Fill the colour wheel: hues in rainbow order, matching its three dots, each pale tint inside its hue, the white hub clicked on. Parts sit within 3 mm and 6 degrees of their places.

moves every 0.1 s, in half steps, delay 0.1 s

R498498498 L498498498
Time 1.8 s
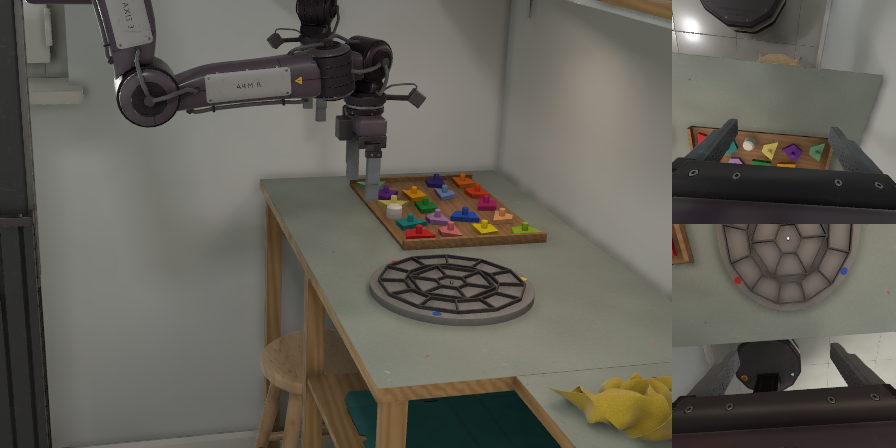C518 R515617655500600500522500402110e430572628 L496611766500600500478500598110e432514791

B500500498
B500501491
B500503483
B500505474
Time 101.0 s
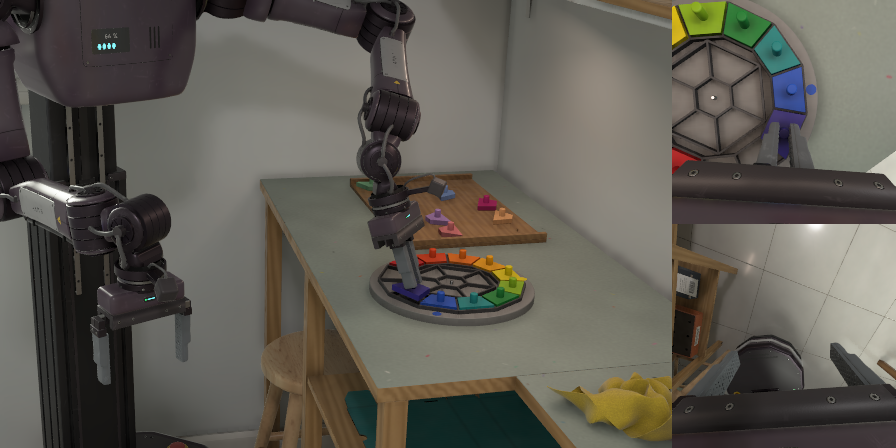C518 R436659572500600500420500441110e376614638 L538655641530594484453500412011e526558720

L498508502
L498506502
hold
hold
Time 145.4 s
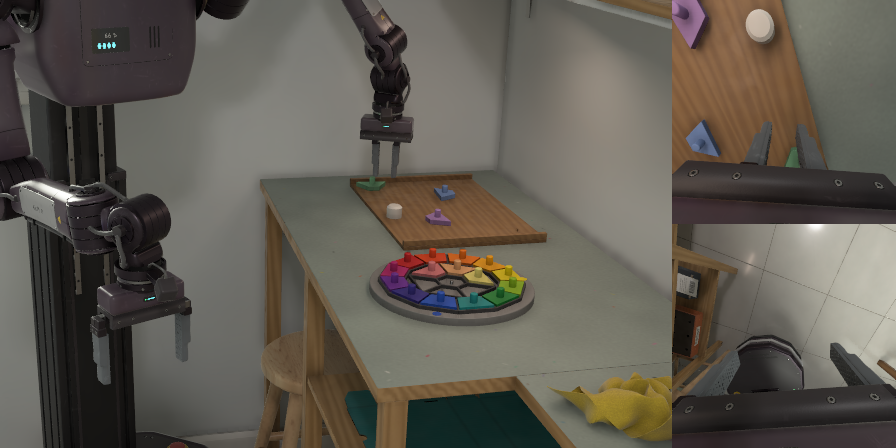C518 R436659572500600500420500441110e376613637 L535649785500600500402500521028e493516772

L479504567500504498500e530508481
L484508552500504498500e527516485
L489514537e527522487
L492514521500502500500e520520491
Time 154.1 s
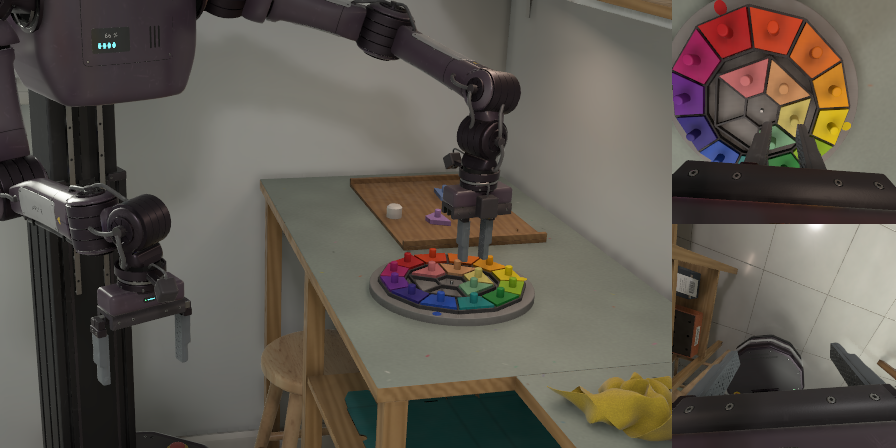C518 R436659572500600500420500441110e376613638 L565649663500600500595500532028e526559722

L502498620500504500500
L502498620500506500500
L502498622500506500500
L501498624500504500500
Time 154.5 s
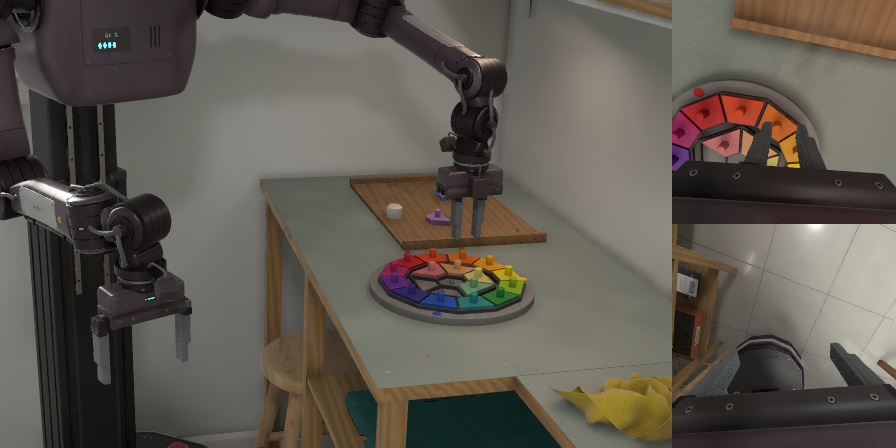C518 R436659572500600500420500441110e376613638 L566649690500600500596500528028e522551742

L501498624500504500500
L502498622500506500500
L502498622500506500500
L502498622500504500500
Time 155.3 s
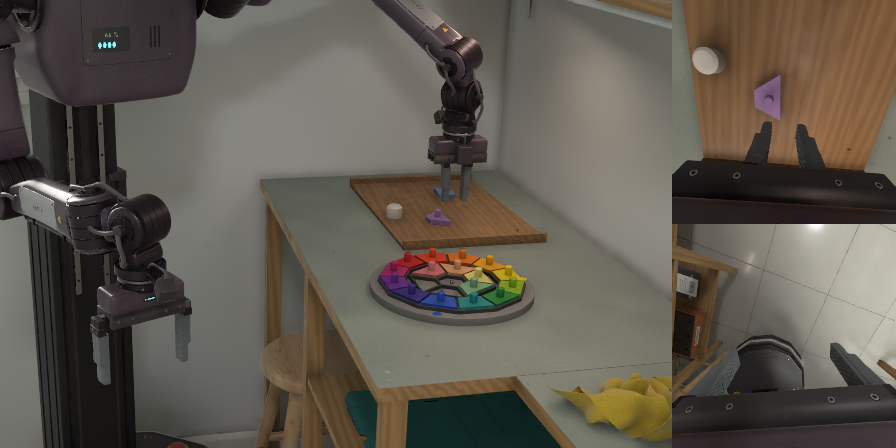C518 R436659572500600500420500441110e376613638 L568649745500600500598500521028e511531761

L502498618
L499498614500504500500
L502496600500504498500
L500500586500504498500
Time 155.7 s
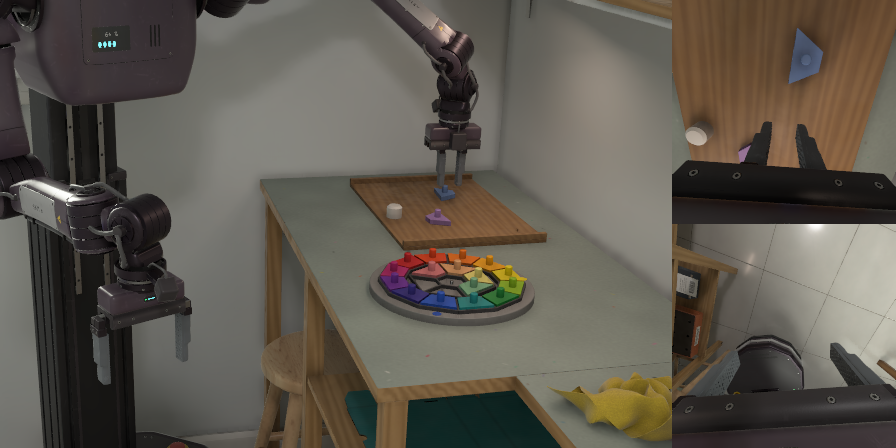C518 R436659572500600500420500441110e376613638 L570649772499600500598501517028e510531762

L499504571
L500510553500502500500
L500516533
L497512518
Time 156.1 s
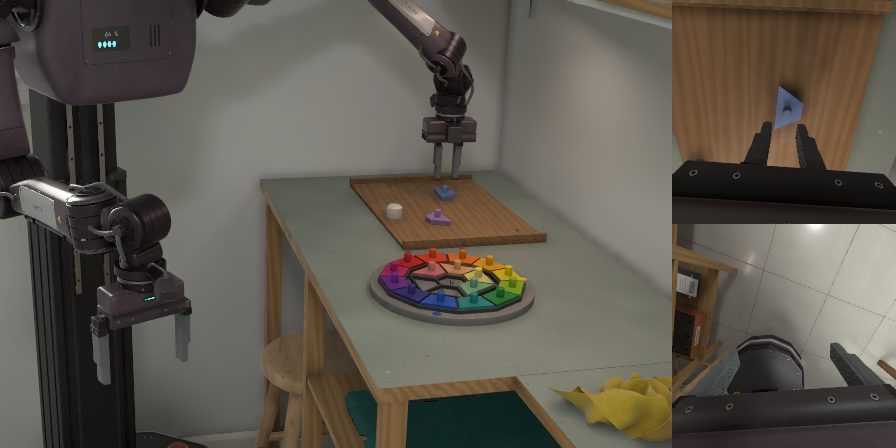C518 R436659572500600500420500441110e376613637 L570650788500600499599500515028e511534761

L497504506
hold
hold
L498500500
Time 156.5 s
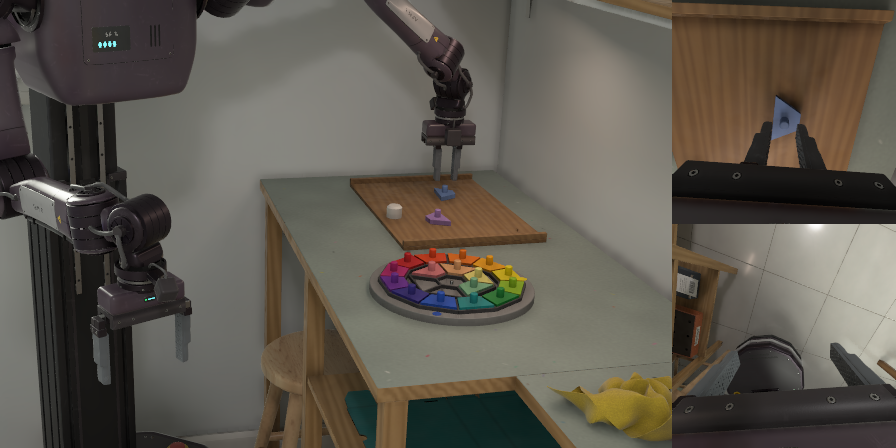C518 R436659572500600500420500441110e376613637 L570652790500600500599500515028e512536760

L498512500
L498524498
L498524498
L498518500
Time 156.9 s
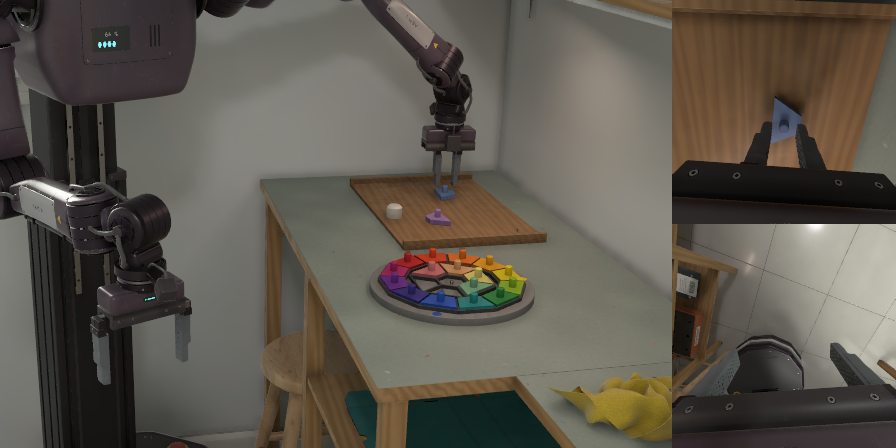C518 R436659572500600500420500441110e376613637 L571656790500600500599500515028e513538759

L496510501
L496506499500500500471
hold
hold
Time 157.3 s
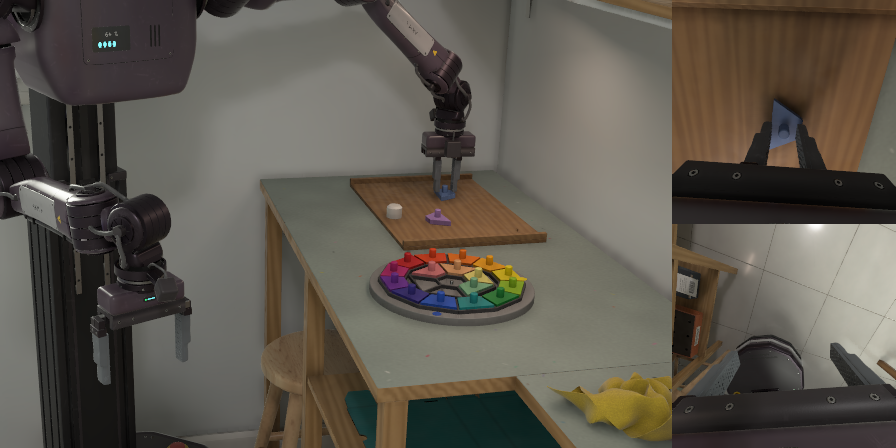C518 R436659572500600500420500441110e376613637 L570659790499600500599501515028e514541758

hold
hold
hold
hold
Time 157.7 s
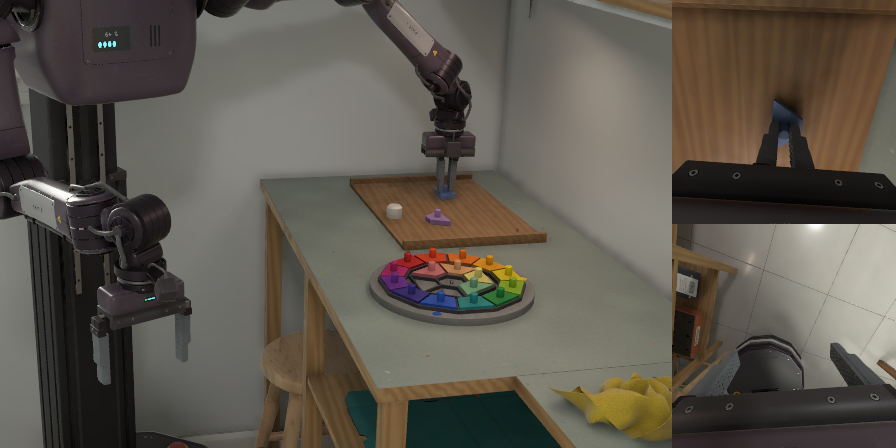C518 R436659572500600500420500441110e376613638 L571659790499600500599501515012e514541758

hold
L498494502
L498474502
L497452495500498498500
L494444468500490498500
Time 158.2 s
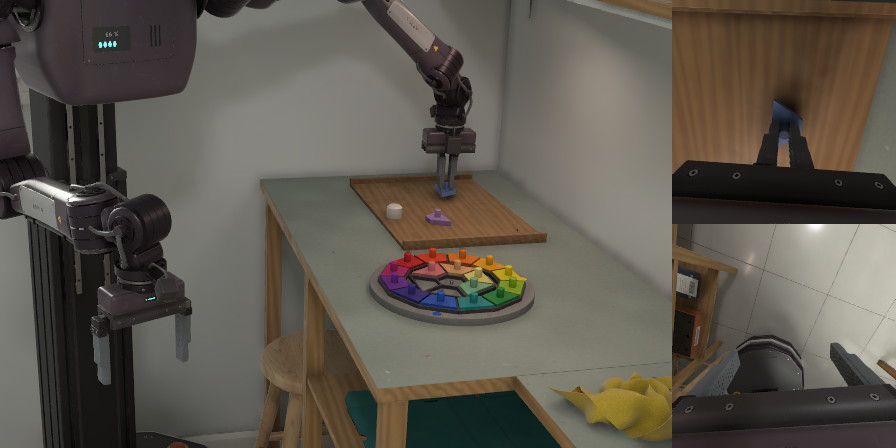C518 R436659572500600500420500441110e376613637 L571655790500600500599500515011e513539759

L489450437500482500500
L484470410500478502500
L484488389500476502500
L483498381500474502500
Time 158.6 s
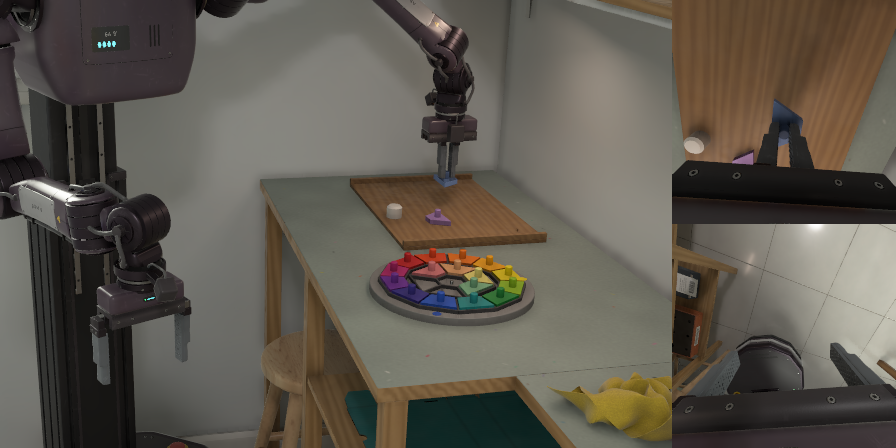C518 R436659572500600500420500441110e376613637 L568647774500600500596500529011e509529763

L483498381500472500500
L483498383500472500500
L481498383498474500500
L481500381498474500500
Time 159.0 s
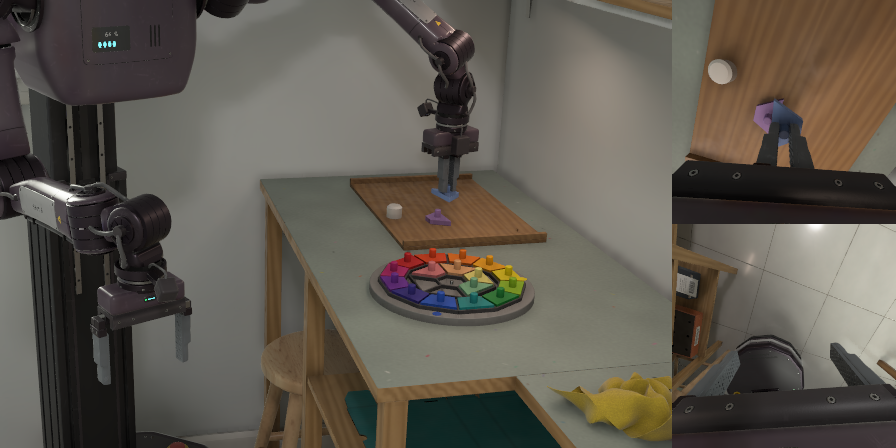C518 R436659572500600500420500441110e376613637 L565647747500600501587500549011e508529764

L483498381500474500500
L483498381500474502500
L483500381500474502500
L481500381500474500500
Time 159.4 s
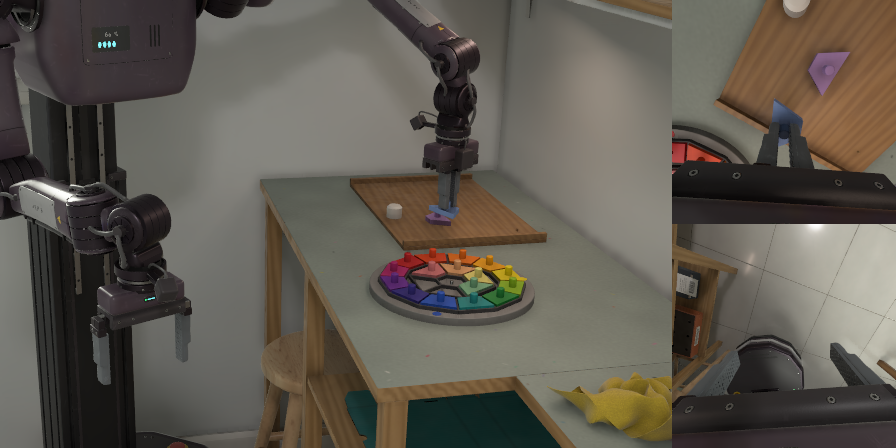C518 R436659572500600500420500441110e376613638 L562647721500600500576500565011e512535760

L481498381500474500500
L483496381500472500500
L483498383500472500500
L483498381500474498500
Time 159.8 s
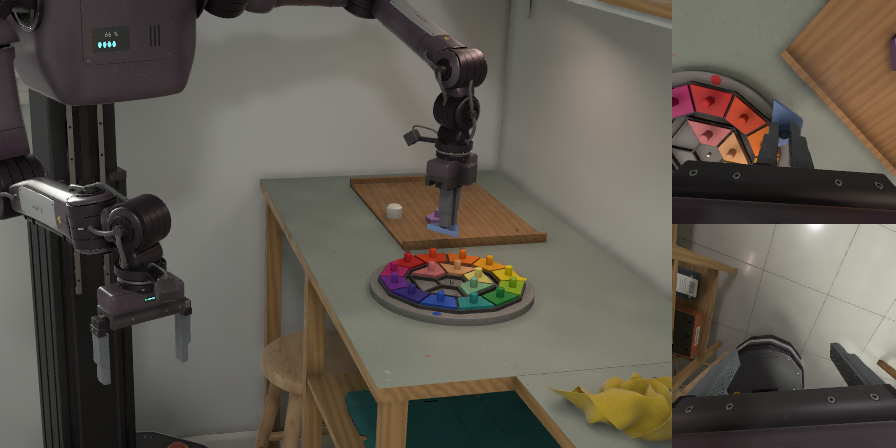C518 R436659572500600500420500441110e376613638 L559647694499600500560500580011e519545750

L483498381500474498500e527544420
L483498383500474500500e525536411
L484498387500474500500
L484500397500476500500
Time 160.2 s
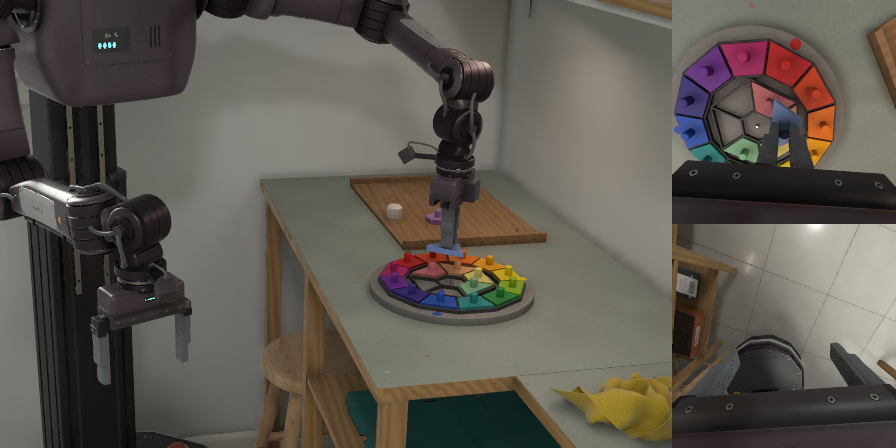C518 R436659572500600500420500441110e376613638 L556647667500600500543500590011e525554733

L484502412498480498500
L486512432498486498500e505510430
L493522452500490500500e501506441
L497526475500494500500
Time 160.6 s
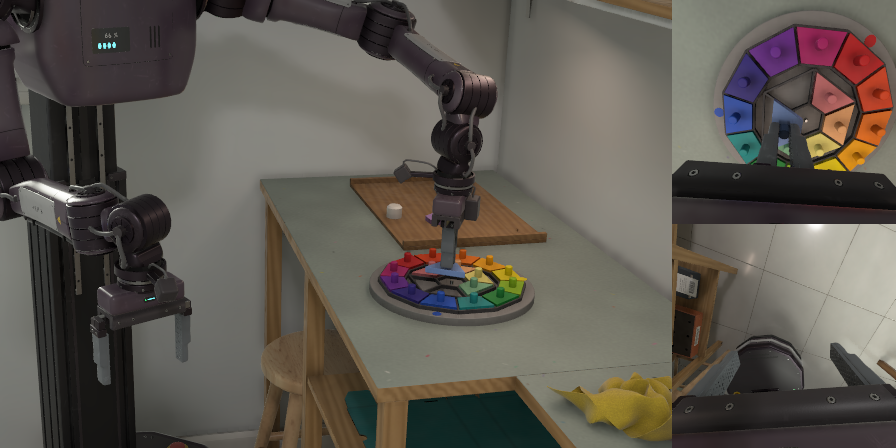C518 R436659572500600500420500441110e376613638 L553649649500600500530500595011e526559716

L497528493
L498516502
hold
hold
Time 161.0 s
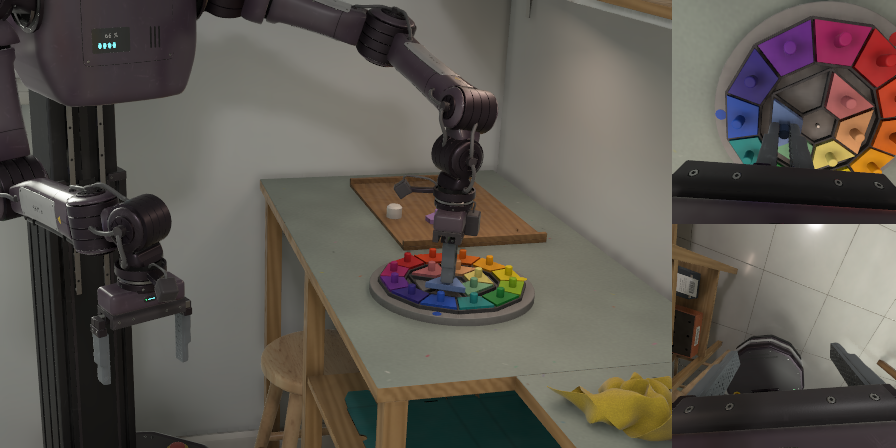C518 R436659572500600500420500441110e376613638 L553654647500600500528500596011e526561711

L496498499
hold
L498502500
L498506500
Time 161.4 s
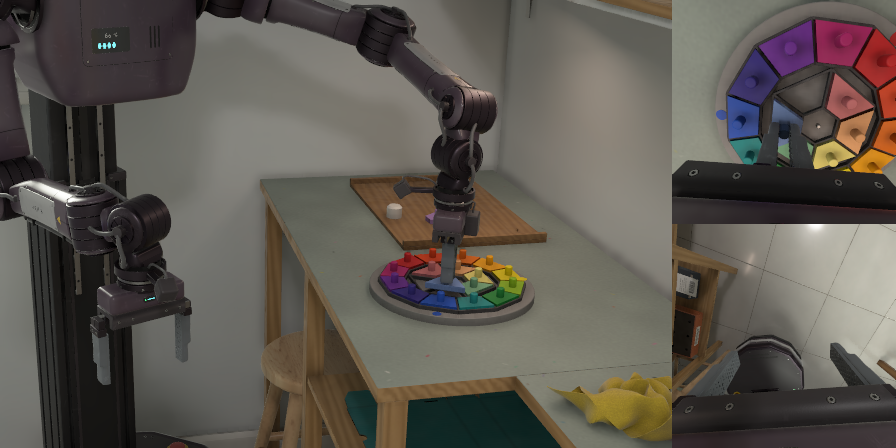C518 R436659572500600500420500441110e376613638 L553654647500600500528500596011e526561711

L498508502
L498508502
L496508501
L496508501
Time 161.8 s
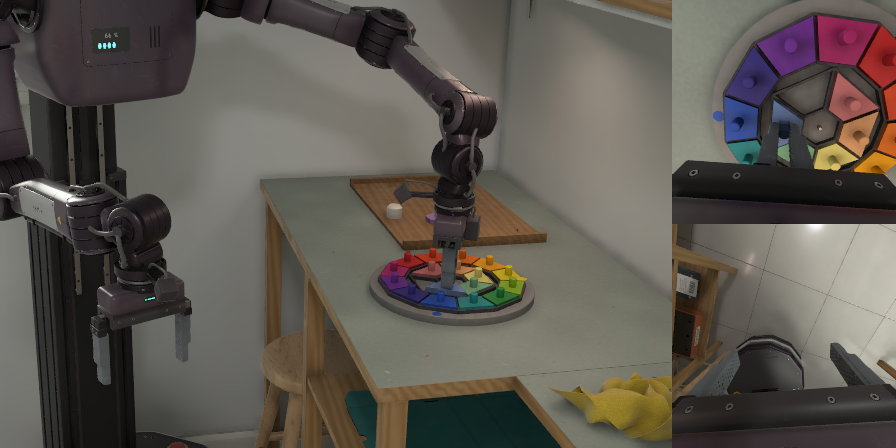C518 R436659572500600500420500441110e376613638 L553656647500600500528500596011e526562711

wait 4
L498500500500500500517
hold
hold
hold
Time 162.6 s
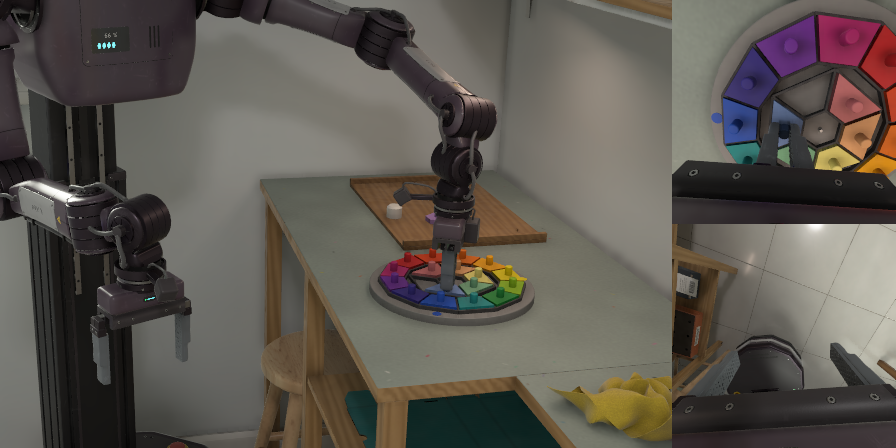C518 R436659572500600500420500441110e376613638 L553657647500600500528500596011e525562710

hold
hold
L497484504
L497460508
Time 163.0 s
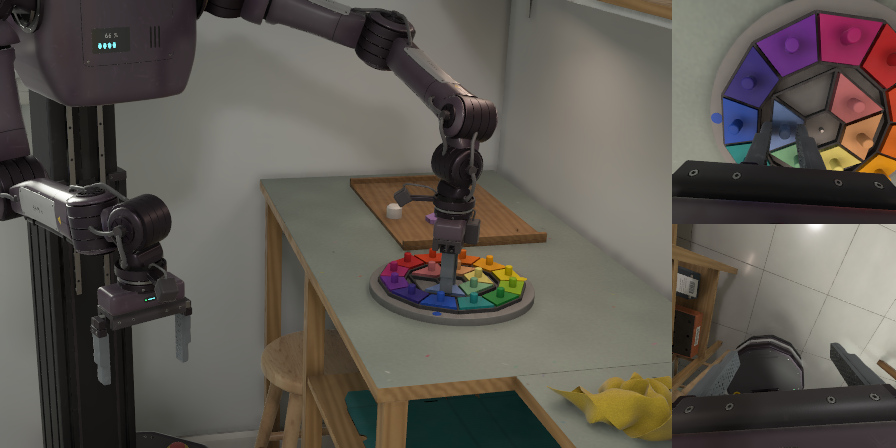C518 R436659572500600500420500441110e376613638 L553657647500600500528500596028e525563710

L499452528
L502464564
L505480594
L505490613
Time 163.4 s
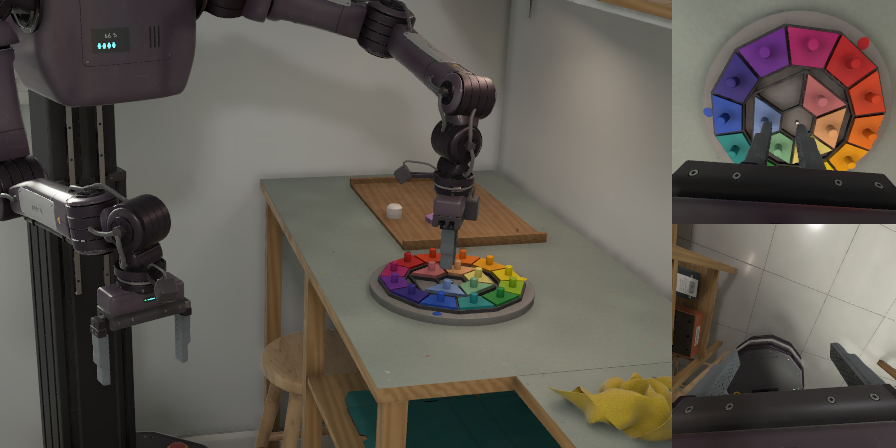C518 R436659572500600500420500441110e376613638 L554649657500600500528500596028e526559719

L506496621
L506498621
L506498621
L506498621
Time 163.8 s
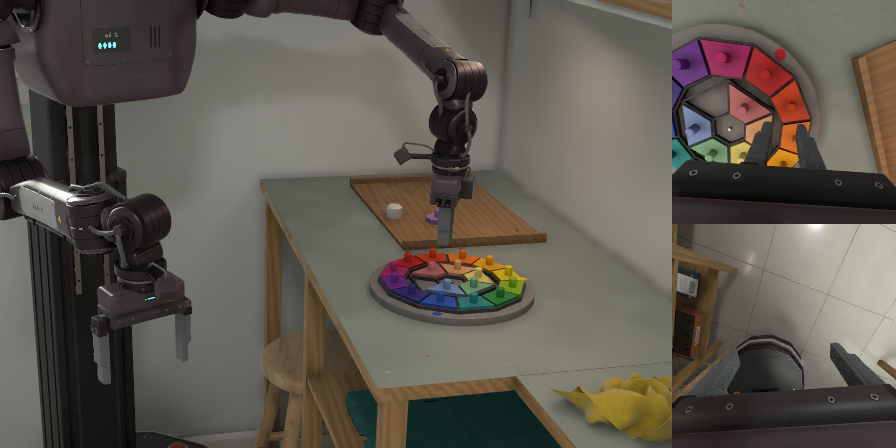C518 R436659572500600500420500441110e376613638 L556649683500600500528500596028e523551740

L508498623
L507498625
L506498621
L506498619
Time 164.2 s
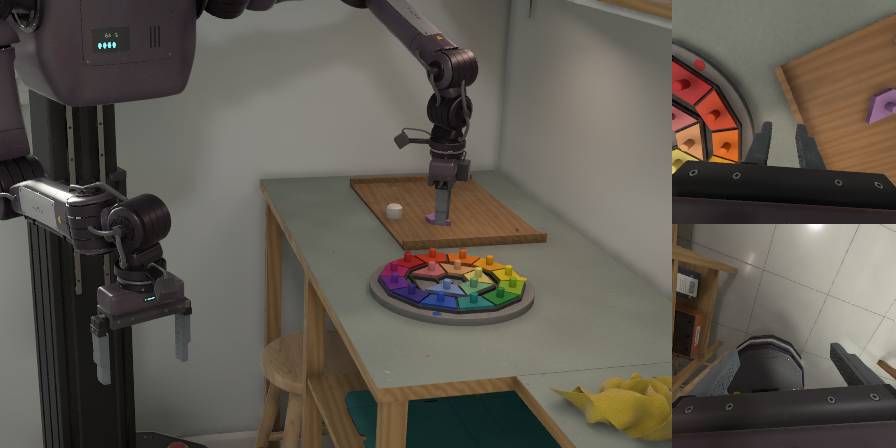C518 R436659572500600500420500441110e376613638 L558649711500600500528500596028e516540755

L505496613e471468533
L505496603
L504500588
L502506576
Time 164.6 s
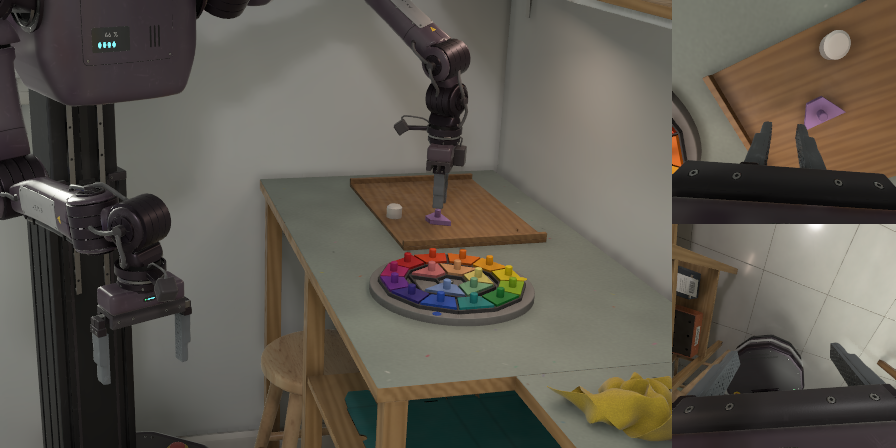C518 R436659572500600500420500441110e376613638 L560649735500600500528500596028e509532763

L502510555
L501514537
L498512520
hold
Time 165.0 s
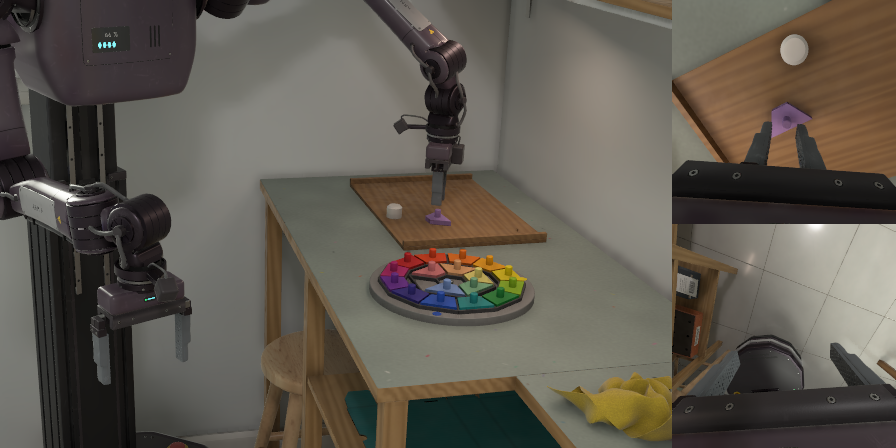C518 R436659572500600500420500441110e376613638 L561652746500600500528500596028e508530764

hold
L498498500
hold
L498506500
L500518498
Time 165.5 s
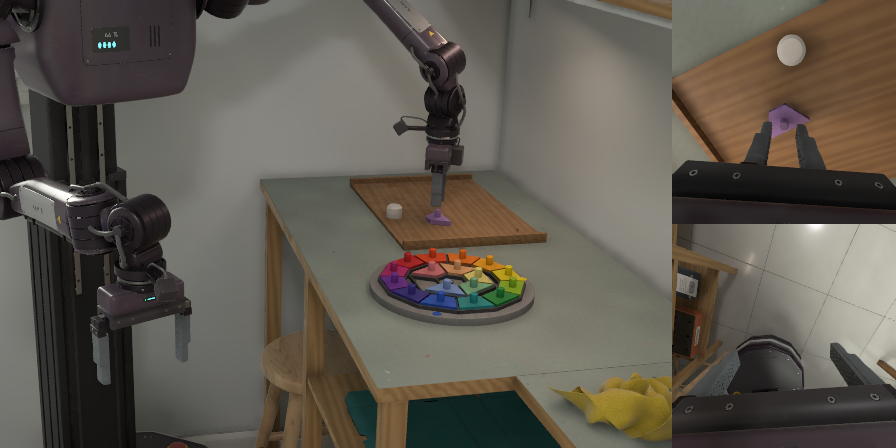C518 R436659572500600500420500441110e376613638 L561652747500600500528500596028e508531764

L500526498
L498522500
L498514502
L498508502
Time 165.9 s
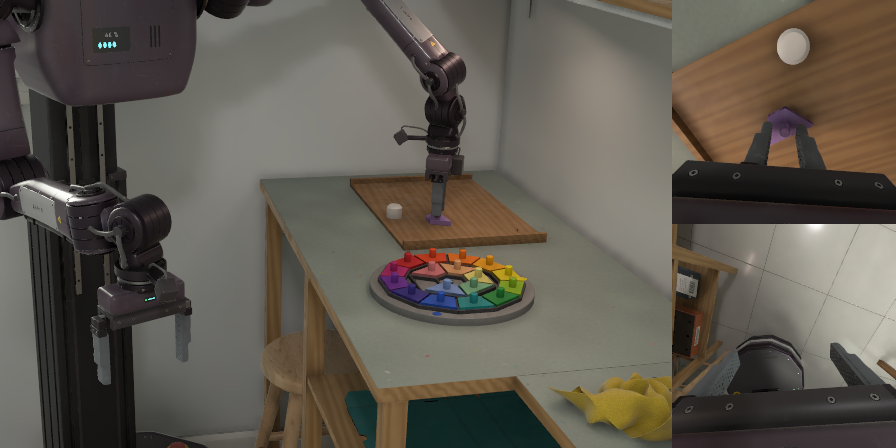C518 R436659572500600500420500441110e376613638 L561658746500600500528500596028e510533762

L496504501500498500472
hold
hold
hold
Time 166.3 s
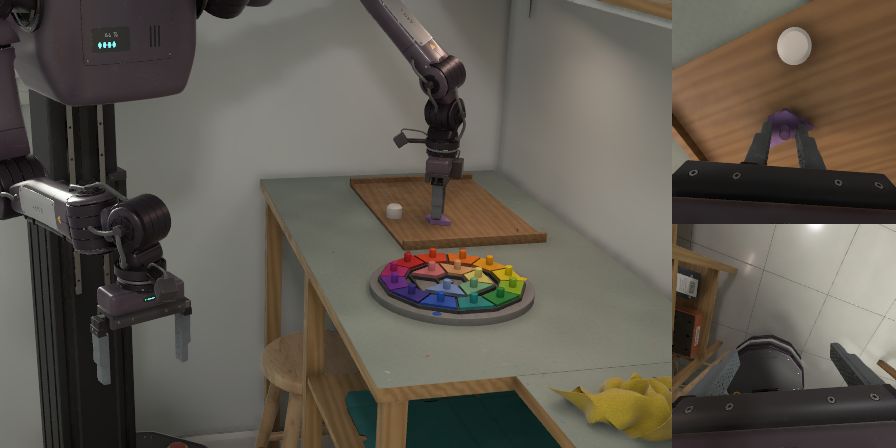C518 R436659572500600500420500441110e376613638 L561659746500600500527500596028e511534762

L498498500
hold
L498486500500502498500
L498462500500504498500
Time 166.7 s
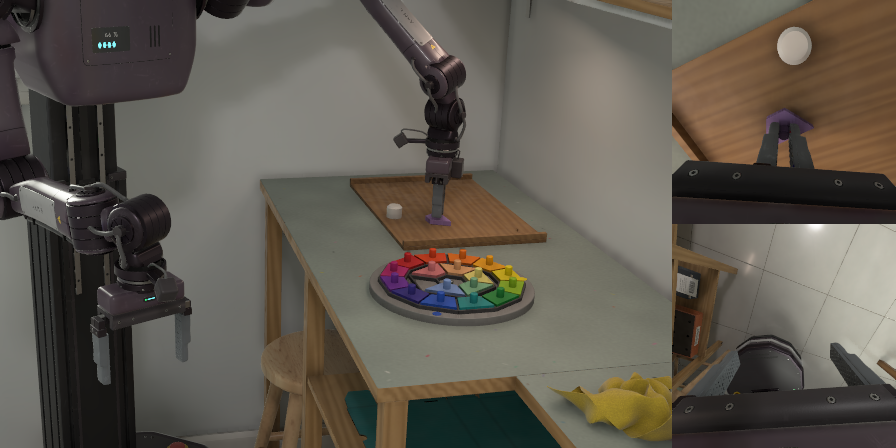C518 R436659572500600500420500441110e376613638 L561658746500600500528500596011e511534761

L496448491500520500500
L491450472498544502500
L489462449498564500500
L486478430500576500500
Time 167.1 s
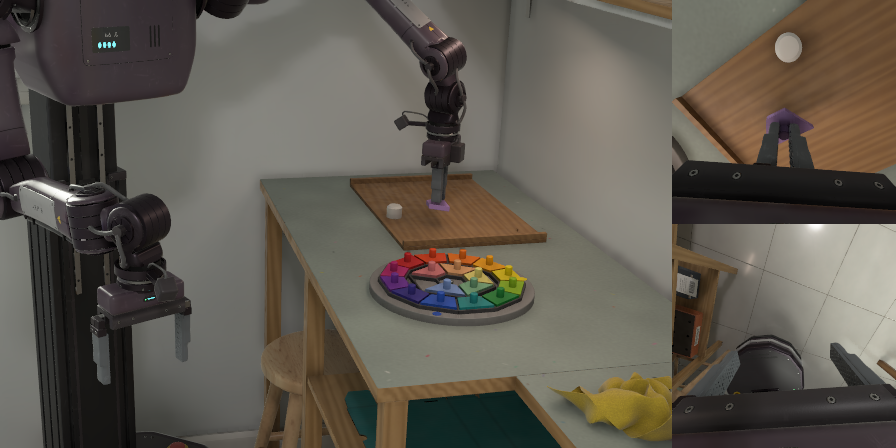C518 R436659572500600500420500441110e376613638 L560648742500600500550500587011e508529764

L484490420502582500500
L483496417500582500500
L483498417500582500500
L481498417500582500500
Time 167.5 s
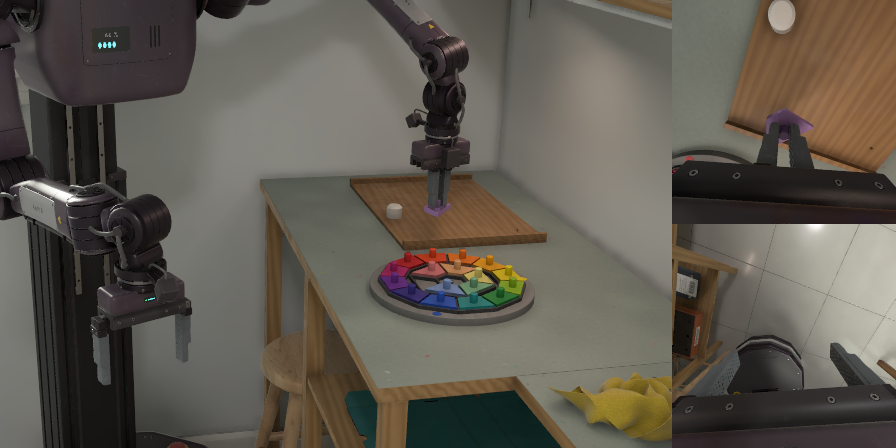C518 R436659572500600500420500441110e376613637 L557647724500600500591500541011e510531762

L481498417500582500500
L483498417500582500500
L483498417500582500500
L483498417500582500500
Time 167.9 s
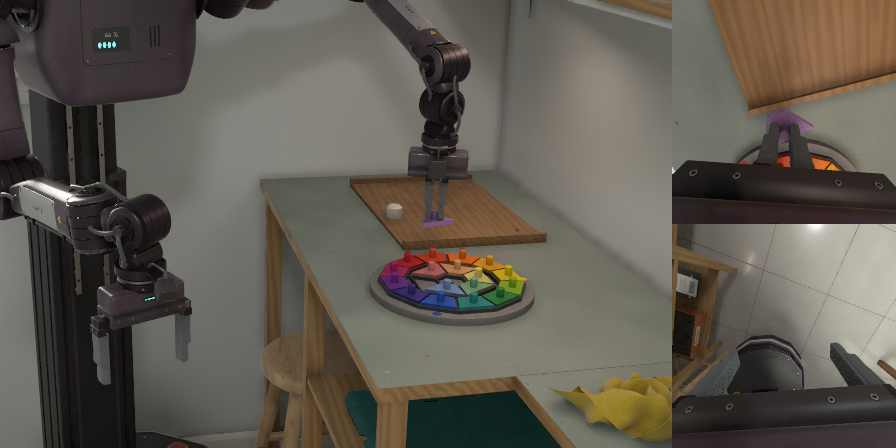C518 R436659572500600500420500441110e376613638 L554647706500600500598500478011e515537757

L485498418500582500500
L485498418498582500500
L483498417498582500500
L483498417500582500500e523536443
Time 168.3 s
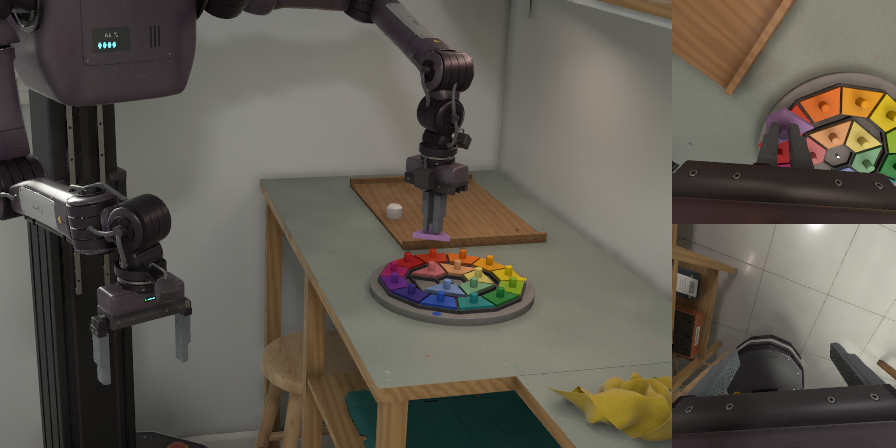C518 R436659572500600500420500441110e376613638 L550647687500600500565500424011e519547749

L483498417500582498500
L483496417500582498500
L484500424500578500500
L485502430500570500500
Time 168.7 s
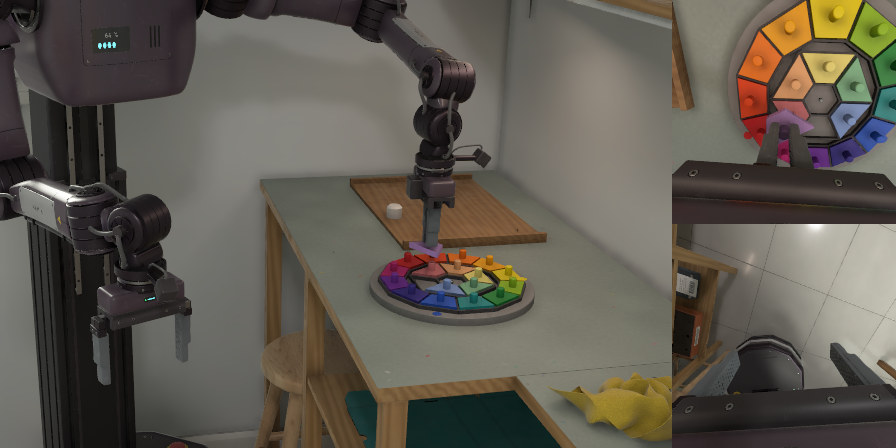C518 R436659572500600500420500441110e376613638 L547647668500600500507500400011e524554736

L486508444498558500500
L490516455498544500500
L493524472500528500500
L496528489
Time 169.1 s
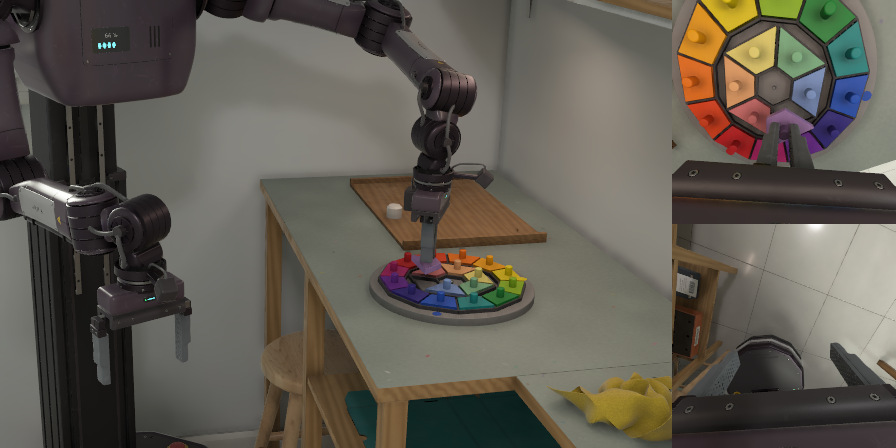C518 R436659572500600500420500441110e376613638 L545650657500600500467500405011e525559725

L496522499
L496510501
hold
hold
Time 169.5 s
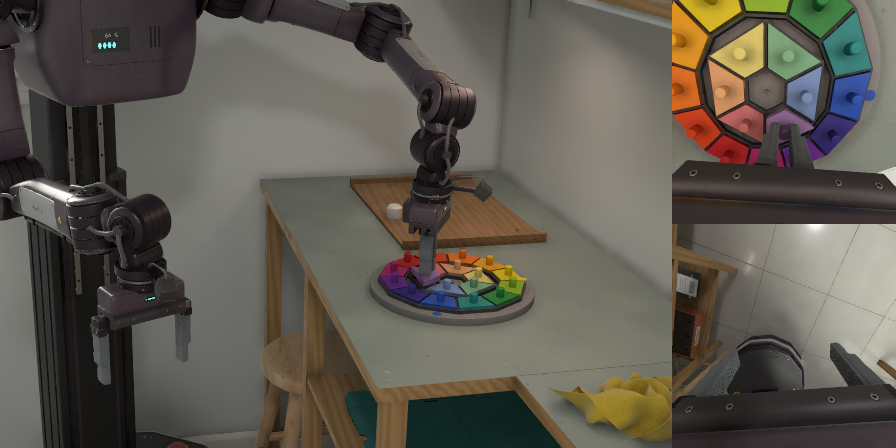C518 R436659572500600500420500441110e376613638 L545654656500600500465500406011e525561723

L498502502
L498508502500502500500
L498510500
L498508500
L498506502
